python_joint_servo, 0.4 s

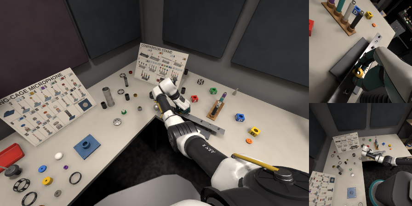R joints 41 2 46 -29 -108 122, 502 -351 83, 0 0 -100, -61 -79 0, 21, tips 16 28 124, 24 65 125, 6 64 125, -10 43 56, -22 42 51. Torso joints 435. Base. Head -18 48. Camera 69 -28 736, 63 -21 -75, -31 -95 0
arm.servo_j([0.719, 0.041, 0.794, -0.503, -1.879, 2.136])
arm.gripper.move(0.021)
arm.move_thumb(0.016, 0.028, 0.124)
arm.move_index(0.024, 0.065, 0.125)
arm.move_middle(0.006, 0.064, 0.125)
arm.move_ring(-0.010, 0.043, 0.056)
arm.move_little(-0.022, 0.042, 0.051)
torso.move(0.435)
base.move(0.000, 0.000, 0.000)
head.move(-0.315, 0.839)

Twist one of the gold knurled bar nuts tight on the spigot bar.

arm.servo_j([0.533, 0.028, 1.110, -0.615, -1.735, 1.678])
arm.gripper.move(0.034)
arm.move_thumb(0.015, 0.020, 0.124)
arm.move_index(0.024, 0.071, 0.125)
arm.move_middle(0.006, 0.072, 0.125)
arm.move_ring(-0.010, 0.041, 0.058)
arm.move_little(-0.022, 0.041, 0.052)
